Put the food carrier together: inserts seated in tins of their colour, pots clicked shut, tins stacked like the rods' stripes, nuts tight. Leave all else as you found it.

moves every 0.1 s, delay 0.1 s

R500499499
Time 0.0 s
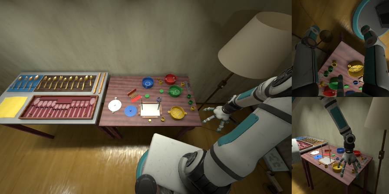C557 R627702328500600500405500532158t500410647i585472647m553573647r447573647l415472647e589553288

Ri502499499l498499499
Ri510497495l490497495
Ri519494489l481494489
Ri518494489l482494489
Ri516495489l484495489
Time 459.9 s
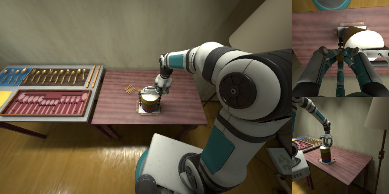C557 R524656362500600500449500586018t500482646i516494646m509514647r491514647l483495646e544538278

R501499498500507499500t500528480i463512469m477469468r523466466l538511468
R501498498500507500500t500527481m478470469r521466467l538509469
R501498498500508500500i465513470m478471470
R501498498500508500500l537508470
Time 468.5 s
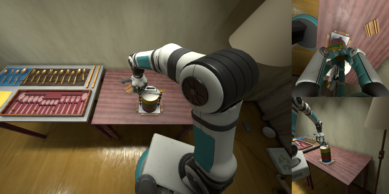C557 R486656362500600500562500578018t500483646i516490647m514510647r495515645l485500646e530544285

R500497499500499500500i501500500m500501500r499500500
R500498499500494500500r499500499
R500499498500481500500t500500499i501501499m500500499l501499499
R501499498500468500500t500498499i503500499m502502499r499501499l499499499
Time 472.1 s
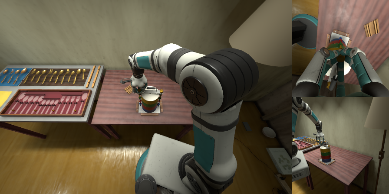C557 R486657362500600500562500579017t500484646i515492646m512512646r492514645l485497646e530544285

hold
Rt500516491i479514485m483484486r510481487l523500486
Rt500506497i493506496m493495496r503493496l508499496
R501496499t500499500i500499500m501500500r501500500l500501500
R501497499500499500500m500501500r499500500l499500500
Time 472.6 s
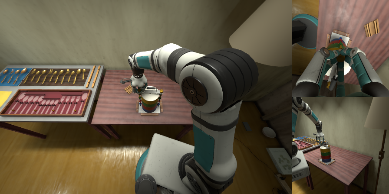C557 R486656362500600500562500579018t500483647i516491647m512513647r492515646l484496646e530544285

R501498499500495500500t500500499i500500499r499500499
R500499499500482500500t500500499i500501499m499501499r499500499l500499499
R500499499500469500500t500498499i502500499m501502499r499502499l499499499
R501498499500464500500t500494499i507500499m503506499r496505500l494497499
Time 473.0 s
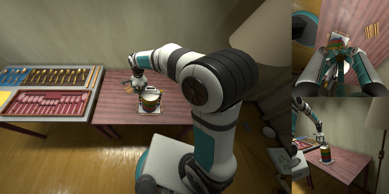C557 R486656363500600500545500589022t500481646i518491646m513514647r490516646l482495646e530544285

R501498499500466500500t500493500i507500500m503506500r495506500l493497499
R501499498500479500500t500496501i505501501m501505501r496503501l494497501
Ri502501501l497499501
Rl500500501
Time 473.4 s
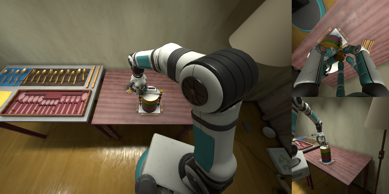C557 R486656363500600500506500600035t500474647i524491646m515520647r486521646l476492646e530544285

Ri500501500
R501499499500499500500t500502500i499501500m498498500r500499500
R501499499500496500500t500506500i495502500m496495500r502496500l504501500
R500499498500494500500l505501500
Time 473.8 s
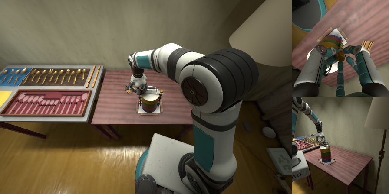C557 R486656363500600500504500600031t500477647i523492647m514519647r486520646l477493647e530544285

R500499498500495500500t500506500i495502500m496495500r503496500l505501500
Rt500506500i495502500m496495500r503496500l505502500
Rt500506500i495502500m499499499r503496500l505502500
R501500498500501500500t500501499i495502500r503496500l505502500
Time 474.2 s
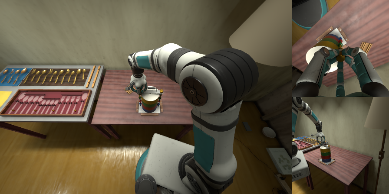C557 R485656363500600500499500600022t500482648i518494647m511516648r489516647l482494647e530544285

R501500499500505500500t500506497i494502497m495492496r503495497l506502497
R501500499500509500500t500513492i483505490m487482489r510486490l516505490
R501500499500511500500t500520488i474508482m482475482r515478482l524507483
R501499499500511500500t500517491i480507486m485481486r512483487l520506487
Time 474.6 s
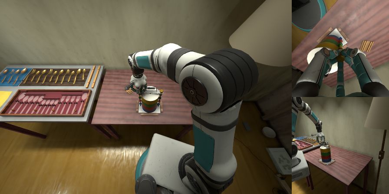C557 R486656362500600500511500599018t500484647i516494647m511513647r490514646l484495646e530544285

R501498499500511500500t500516491
R501498499500511500500t500518490i478509485m482481485r512481486l522506486
R501498499500511500500t500520487i476511482m480480482r513478483l525505483
R501498499500512500500t500522486i473513480m477479480r513476481l527505481
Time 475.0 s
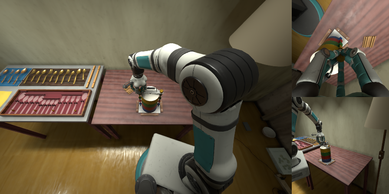C557 R486656362500600500527500596018t500484647i515493646m513512647r492515646l484497646e530544285

R501498499500512500500r512475481l527504481
R501498499500511500500i474514479m475480479l527502481
R501498499500512500500l527501481
R501498499500512500500i475516480m473482480r510473482l528499482
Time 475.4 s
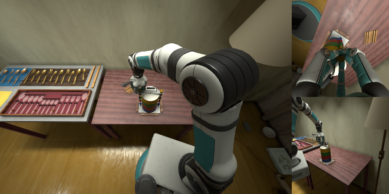C557 R486656362500600500543500590018t500484647i514491646m514510646r494516646l484498646e530544284

R501498499500512500500
R501498499500512500500t501522486i477518480m472484480r508472481l529496481
R501498498500512500500
R501497499500511500500t501522486i478521480m470486481r506471481l530494480
